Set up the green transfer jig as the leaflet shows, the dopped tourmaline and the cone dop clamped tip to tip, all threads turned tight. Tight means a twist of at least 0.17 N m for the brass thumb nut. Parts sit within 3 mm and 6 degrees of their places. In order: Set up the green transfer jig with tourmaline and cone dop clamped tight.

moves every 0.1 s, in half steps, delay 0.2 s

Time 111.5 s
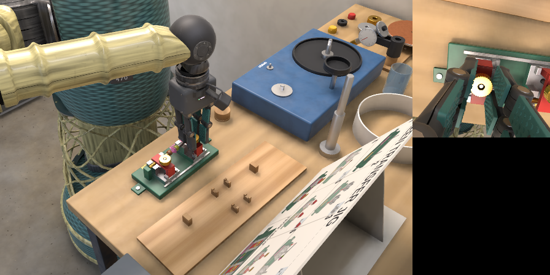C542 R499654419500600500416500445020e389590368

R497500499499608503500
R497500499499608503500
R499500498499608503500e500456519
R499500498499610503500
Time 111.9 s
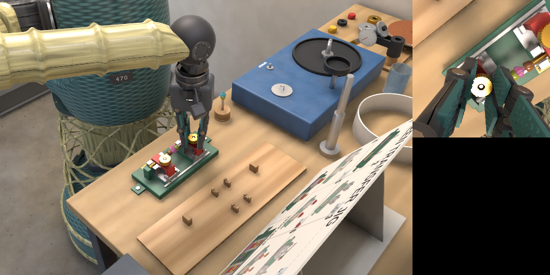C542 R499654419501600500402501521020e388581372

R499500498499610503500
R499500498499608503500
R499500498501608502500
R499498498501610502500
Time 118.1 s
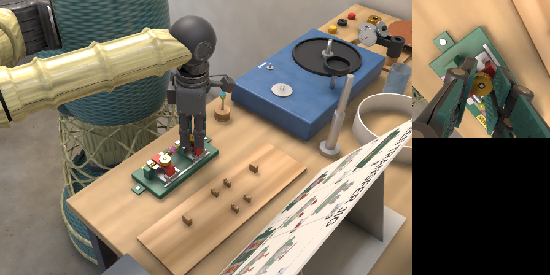C542 R498654419500600500492500400021e390599366

R500500500498602501500e496466509
R499500498498606501500
R499500498498606501500
R499500498498606501500
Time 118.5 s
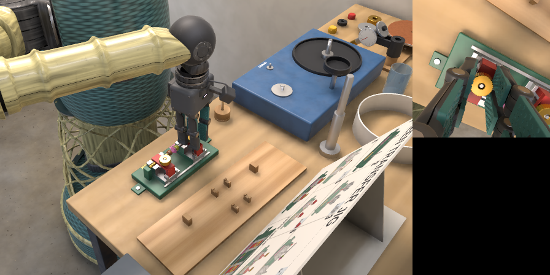C542 R498654419500600500440500420021e389594367

R499500498499606503500e497460514
R499500498499606503500
R499498498499606503500
R499498498499606503500e500454519
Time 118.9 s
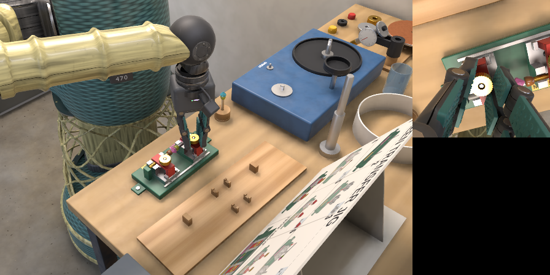C542 R499654419501600500401501487021e388585370

R499498498499606503500
R496498498499608503500
R497498499499608503500e502452525
R497498499499606503500
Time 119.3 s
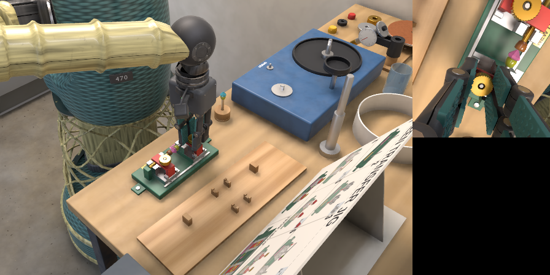C542 R499654419501600501421500561021e388576374

R497498499499606503500
R497498499499610503500
R497498499499610503500
R497498499501610502500
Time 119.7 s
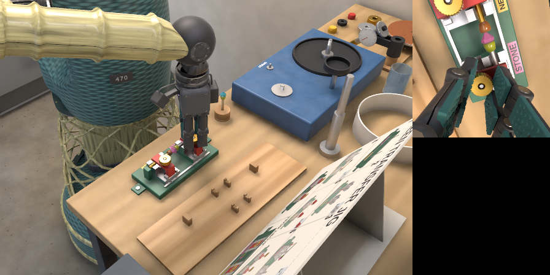C542 R499654419501600500489500599021e389565380

R497498499501610502500
R498498501501614502500e512442545
R498498501501616502500
R498496501501616502500
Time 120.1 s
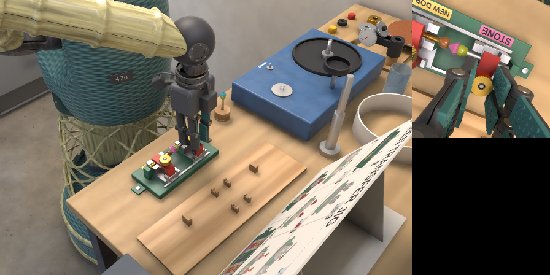C542 R499654419501600500566499575021e390552388

R499496503499616503500
R499496503499618503500
R501496502499618503500
R501496502501602502500
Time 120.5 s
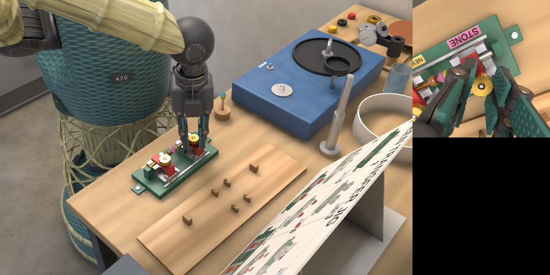C542 R498655419501600500600499498021e394539400

R501496502501582502500
R501496502498552501500
R503496501498522501500
hold
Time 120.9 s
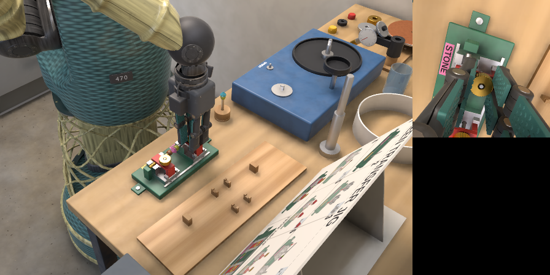C542 R498655419501600500571500429021e400527415

hold
R503496501500498500511
hold
R501494502
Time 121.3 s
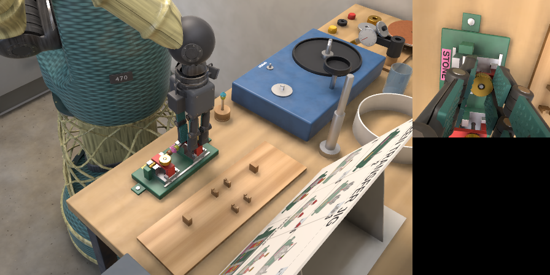C542 R498655419500600500563500423021e401525418

hold
R499500498500490500500
R500502500500448500500
R500502500500408500500
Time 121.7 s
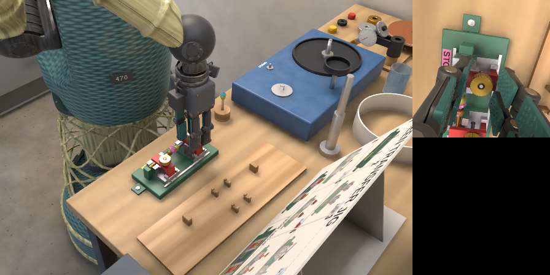C542 R498654419500600500564500423032e401525418

R499502498500392500500
R500500500500388500500
R501500502500388500500
R500502500500388500500
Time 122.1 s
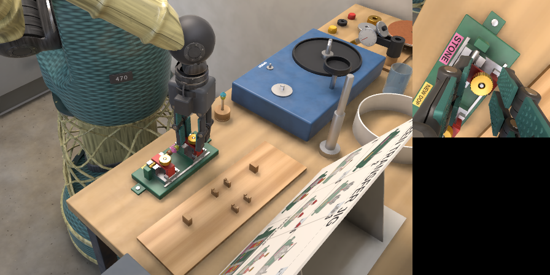C542 R498654419500600500595500470032e396534406

R500502500500388500500
R500500500500388500500
R500500500500390500500
R500502500500390500500
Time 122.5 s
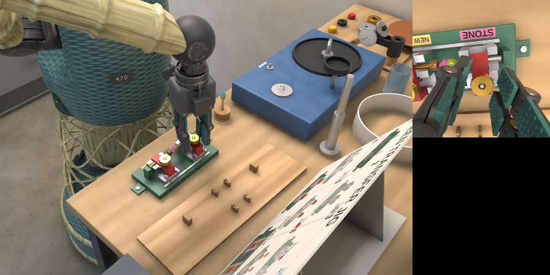C542 R498654419500600500586500552032e391548392

R500502500500388500500
R500502500500388500500
R500500500500390500500
R499500503500394500500
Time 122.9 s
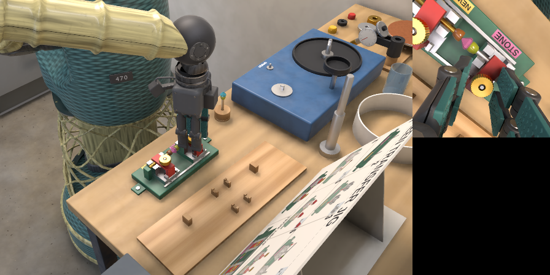C542 R498654419500600500519500598032e389561382

R501502502500394500500
R500502500501394502500
R500500500501396502500e500554474
R501500502500394500500
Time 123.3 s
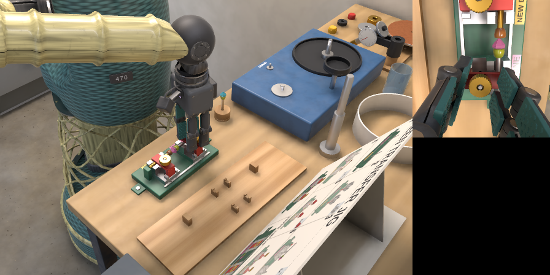C542 R498654419500600500441501581032e388572376

R500502500500394500500
R500500500500394500500
R501500502502392499500
R500500500500394500500
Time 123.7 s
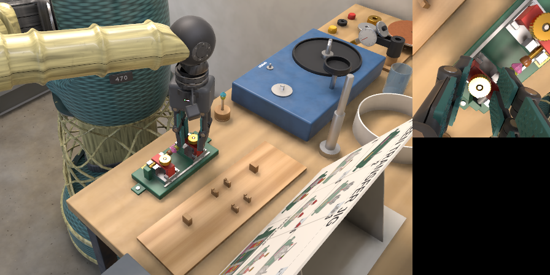C542 R498654419500600500401500515032e388583371

R500502500500406500500
R501502502500424500479e505534490
R501500502500452500500
R500500500500480500500
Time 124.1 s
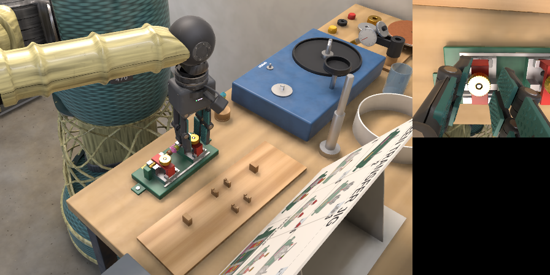C542 R498654419500600500419500441032e389591368

R497500499
hold
R497500499500528500500
R497500499499570503500
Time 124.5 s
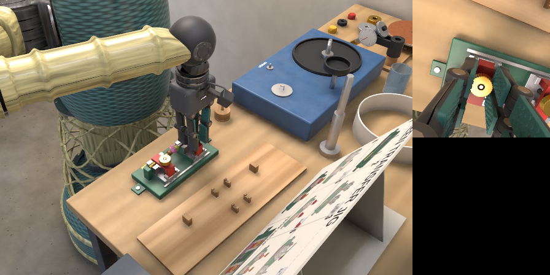C542 R499654419500600500434500425021e389594367

R497500499499596503500
R497500499499604503500e496462512
R497500499498606501500
R497500499499610503500
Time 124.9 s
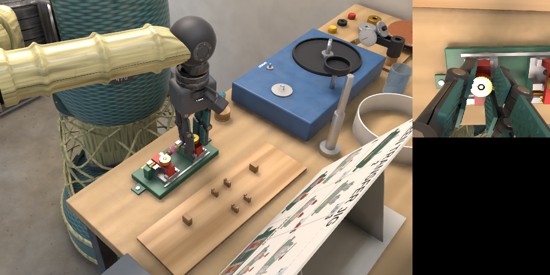C542 R499654419500600500409500459021e389589369

R497500499499612503500
R497500499499610503500e500456519
R497500499499610503500
R497500499499610503500
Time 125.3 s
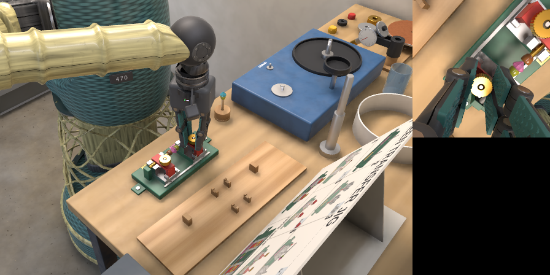C542 R499654419501600500407500537021e388580372

R497500499499610503500
R497498499499610503500
R497498499501612502500e502450529
R497498499501612502500
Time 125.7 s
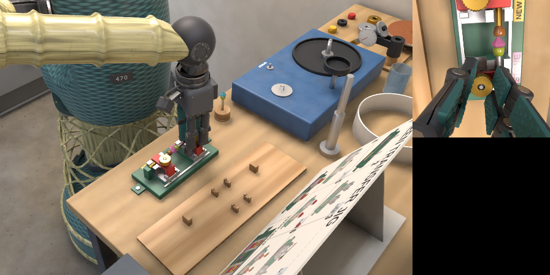C542 R499654419501600500462500593021e388569377

R497498499501610502500
R497498499499612503500
R497498499499616503500
R499498498499600503500
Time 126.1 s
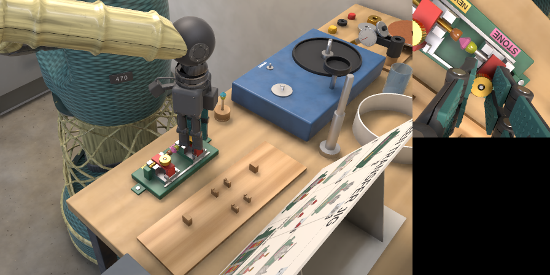C542 R499655419501600500541499591021e389558384

R499498498499582503500e510458534
R499498498500564500500
R499498498498552501500
R500498500498548501500
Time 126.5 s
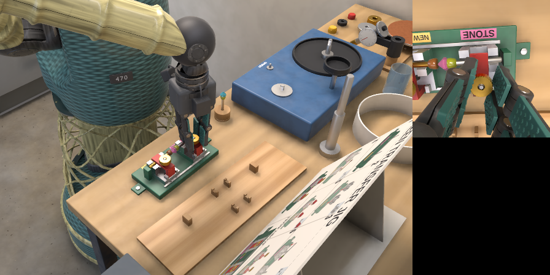C542 R498655419500600500591499541021e391547393

R500498500500548500500
R500498500501540502500
R499498498501526502500
R499498498498518501500
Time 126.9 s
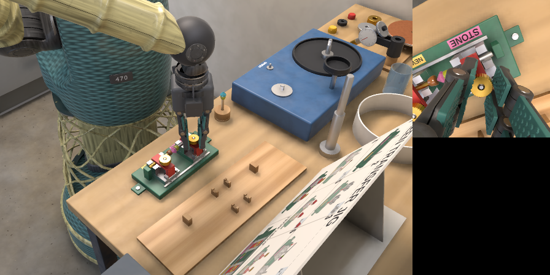C542 R498655419501600500600499506021e393541398

R500498500498518501500
R500498500500518500500
R500498500500518500500
R500498500500516500500
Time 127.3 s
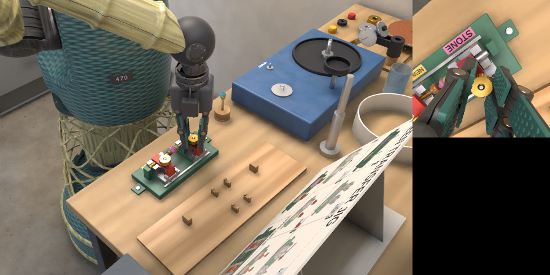C542 R498655419500600500600500491021e394539400

R500498500500514500500
R500498500500512500500
R500498500500510500500
R500498500500512500500
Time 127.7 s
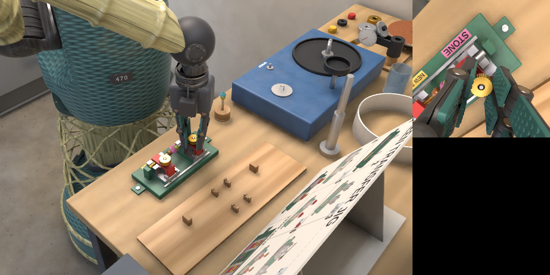C542 R498655419500600500598500482021e395537402

R500498500500512500500
hold
R500498500500506500500
hold
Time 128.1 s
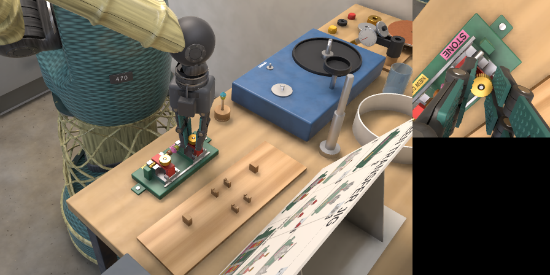C542 R498655419500600500597500476021e395536403

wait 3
R500496500
hold
hold
R500496500500502500513
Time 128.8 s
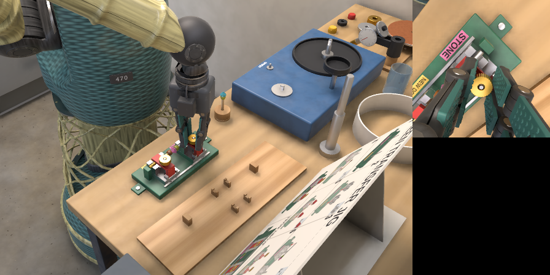C542 R498655419500600500597500475021e395536403

hold
hold
hold
R500494500
R498474501
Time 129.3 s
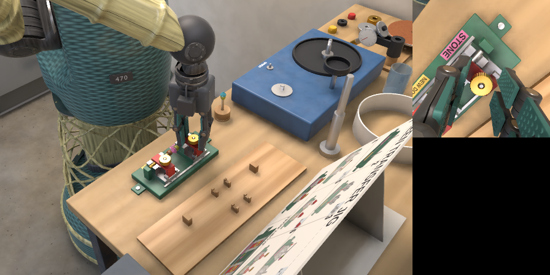C542 R498654419500600500597500474034e395536404

R497448502500500500512
R491420508
R485402514500500500525
R483396518
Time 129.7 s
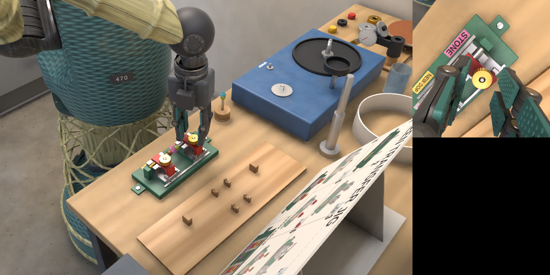C542 R498650419500600500596500474034e392534405

R485406517501500502504
R489432512
R493458507
R496480505
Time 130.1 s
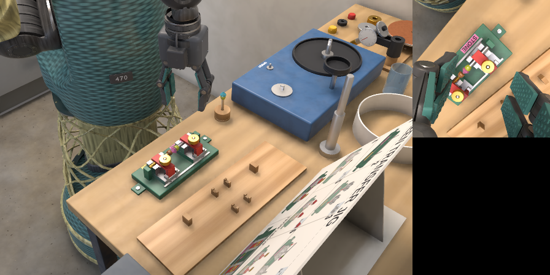C542 R495627422501600500596499474064e381529412

hold
hold
hold
hold
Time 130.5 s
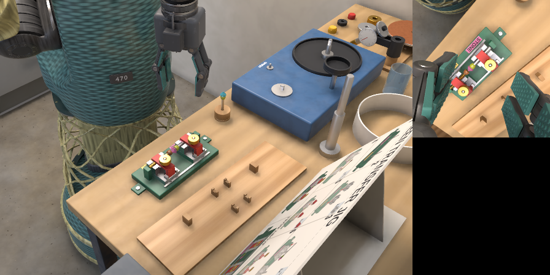C542 R493621423500600500596500474063e379528414

hold
R502502499
hold
hold
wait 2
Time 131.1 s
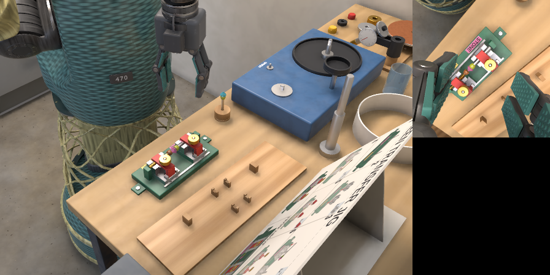C542 R494622423500600500596500474063e379528413

hold
hold
hold
hold
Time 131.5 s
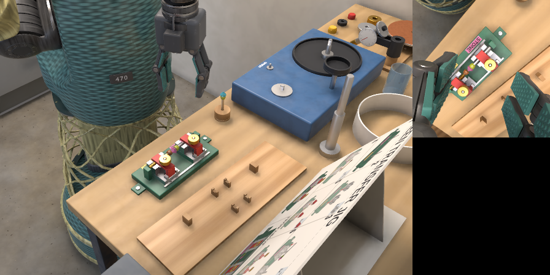C542 R494622423500600500596500474063e379528413

hold
hold
hold
hold
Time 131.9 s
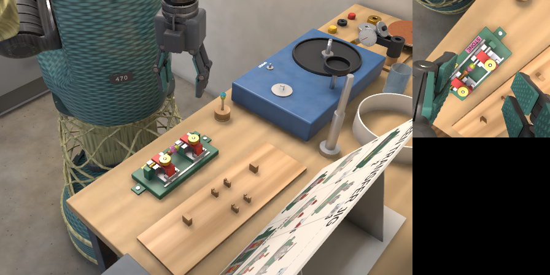C542 R494622423500600500596500474063e379528413

done
